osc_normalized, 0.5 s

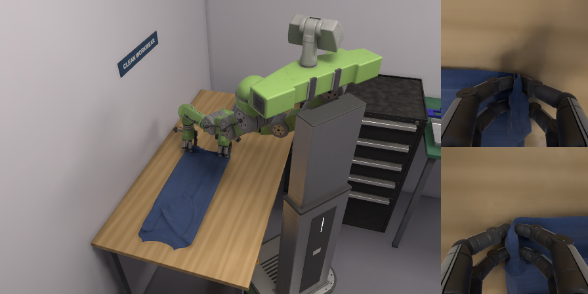R 491 105 13, -4 4 -100, -68 74 5, 3, tips 19 -12 144, 18 8 142, -18 10 142, -18 -11 143. L 640 247 13, -3 4 -100, 67 -74 -5, 2, tips 19 11 143, 18 -7 142, -18 -10 143, -18 10 143. Base. Camera -866 847 1344, 68 -36 -63, -50 -87 -4

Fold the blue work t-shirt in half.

[0.000, -0.001, -0.004, 0.000, 0.000, 0.000, 0.65, 0.000, -0.065, 0.020, 0.000, 0.087, 0.026, 0.000, 0.087, 0.027, 0.000, -0.082, 0.026, 0.000, -0.003, -0.002, 0.000, 0.000, 0.000, 0.66, 0.000, 0.066, 0.020, 0.000, -0.087, 0.022, 0.000, -0.094, 0.027, 0.000, 0.094, 0.028, 0.000, 0.000, 0.000]
